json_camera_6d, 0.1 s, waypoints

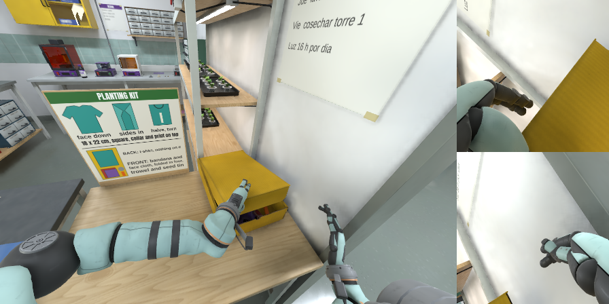R 248 201 465, -57 -51 64, 77 -59 22, 4, tips 25 79 74, 15 102 98, 3 90 105. L 52 160 542, 21 32 93, -34 91 -23, 81, tips 13 7 103, 17 -89 104, 3 -89 105. Base. Head -27 30. Camera 1403, 5 -81 -58
{"right": {"position": [0.248, 0.201, 0.465], "rotation": [-0.270, -0.623, -0.735, 0.773, -0.595, 0.221], "gripper": 0.004, "thumb": [0.025, 0.079, 0.074], "index": [0.015, 0.102, 0.098], "middle": [0.003, 0.090, 0.105]}, "left": {"position": [0.052, 0.160, 0.542], "rotation": [0.918, 0.262, -0.298, -0.337, 0.912, -0.235], "gripper": 0.081, "thumb": [0.013, 0.007, 0.103], "index": [0.017, -0.089, 0.104], "middle": [0.003, -0.089, 0.105]}, "base": [0.000, 0.000, 0.000], "head": [-0.469, 0.525]}

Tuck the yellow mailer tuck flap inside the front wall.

{"right": {"position": [0.248, 0.201, 0.466], "rotation": [-0.281, -0.620, -0.733, 0.767, -0.604, 0.216], "gripper": 0.000, "thumb": [0.015, -0.013, 0.102], "index": [0.017, 0.096, 0.101], "middle": [0.002, 0.089, 0.105]}, "left": {"position": [0.052, 0.168, 0.548], "rotation": [0.917, 0.268, -0.295, -0.341, 0.910, -0.236], "gripper": 0.081, "thumb": [0.010, 0.006, 0.102], "index": [0.017, -0.088, 0.105], "middle": [0.004, -0.089, 0.105]}, "base": [0.000, 0.000, 0.001], "head": [-0.459, 0.532]}
